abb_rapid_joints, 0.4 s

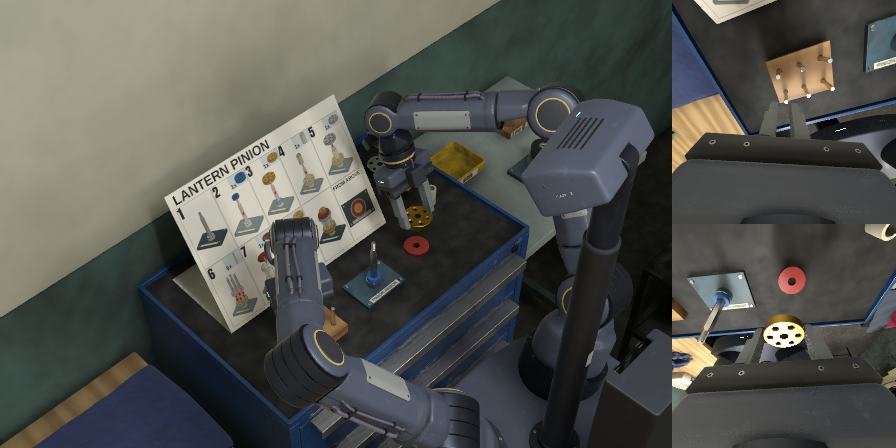R joints -5 34 19 79 -19 98 31, 428 -125 126, -38 0 -93, 0 -100 0, 57. L joints 40 24 65 105 -41 78 16, 407 200 97, 0 0 -100, -38 -93 1, 16. Torso joints 535. Base. Camera -466 896 1504, 52 -47 -72, -69 -72 -3
T_ROB_R: MoveAbsJ [-5.4,33.8,19.1,79.1,-18.6,97.7,30.7], vmax, fine, tool0;
T_ROB_R: g_MoveTo 57.1;
T_ROB_L: MoveAbsJ [40.0,24.2,65.2,104.9,-40.7,78.2,16.1], vmax, fine, tool0;
T_ROB_L: g_MoveTo 16.2;
Set_torso [534.5];
Set_base [0.0,0.0,0.0];

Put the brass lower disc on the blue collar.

T_ROB_R: MoveAbsJ [-16.3,40.9,20.3,67.0,-16.2,104.1,39.5], vmax, fine, tool0;
T_ROB_R: g_MoveTo 47.1;
T_ROB_L: MoveAbsJ [40.1,24.2,65.2,104.9,-40.7,78.1,16.1], vmax, fine, tool0;
Set_base [0.1,0.2,0.0];
